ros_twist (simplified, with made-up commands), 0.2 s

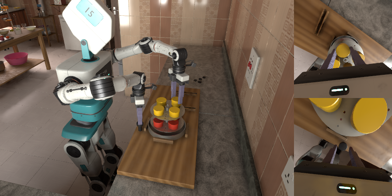R 365 -74 107, -1 0 -100, 36 -93 0, 51. L 556 23 211, 0 0 -100, 66 -75 0, 57. Base. Camera 652 -1007 832, -22 83 -51, 97 24 -1

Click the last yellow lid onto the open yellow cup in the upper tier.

right_twist: {linear: {x: 0.001, y: 0.000, z: -0.002}, angular: {x: 0.00, y: 0.00, z: 0.00}}
right_gripper: {position: 0.051}
left_twist: {linear: {x: -0.003, y: 0.000, z: 0.002}, angular: {x: 0.00, y: 0.00, z: 0.00}}
left_gripper: {position: 0.047}
cmd_vel: {linear: {x: 0.000, y: 0.000}, angular: {z: 0.00}}
